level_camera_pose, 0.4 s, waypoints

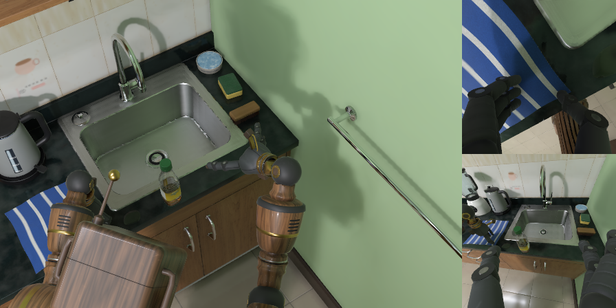R -37 1373 1062, -60 46 65, 74 0 68, 126, tips 0 -76 145, 23 103 129, 0 74 146, -23 102 129. L -488 1686 1022, -6 100 2, 98 6 -19, 60, tips 0 39 145, 23 -38 146, 0 -38 147, -23 -38 147. Camera 1884, -2 79 61, 100 3 0
R491843515440546565574500568126t500500500i500500500m500500500r500500500 L378922505494600502598506481060t500500500i500500500m500500500r500500500

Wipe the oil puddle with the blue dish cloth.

R491843516i500499500m500499500 L378924505494600502598506481060i500499500
